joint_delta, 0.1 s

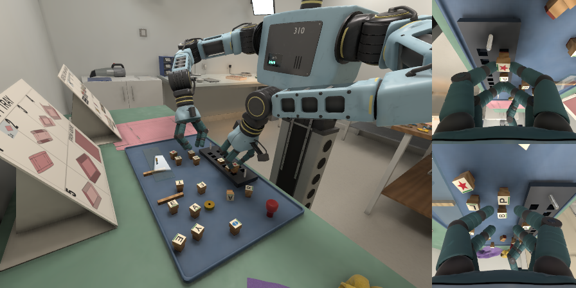R joints 73 49 -96 111 -94 55 56, 410 -81 69, -2 42 -91, -100 -4 0, 29, tips 19 -23 131, 19 23 131, -19 23 131, -19 -22 131. L joints 73 52 -102 125 -109 52 76, 343 60 67, 1 -42 -91, 100 2 0, 14, tips 18 14 130, 19 -16 131, -19 -6 127, -19 5 127. Torso joints 726. Base. Camera 671 471 374, -49 -75 -44, -85 52 6

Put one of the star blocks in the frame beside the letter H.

R497497498496497496499501i500500500m500500500r500500500 L499501500501497499505486t500486494i501524489m500511494r500488493 B500500500
